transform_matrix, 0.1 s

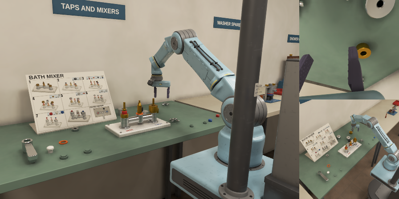R 692 -104 131, 0 0 -100, 72 69 0, 62. Base. Camera -388 697 397, 80 -56 -21, -57 -82 1
matrix: -0.691 0.723 0.002 0.692 0.723 0.691 0.004 -0.104 0.002 0.004 -1.000 0.131; gripper: 0.062
base: 0.000 0.000 0.000

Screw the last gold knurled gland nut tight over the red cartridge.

matrix: -0.923 0.385 -0.001 0.711 0.385 0.923 0.004 -0.115 0.002 0.004 -1.000 0.114
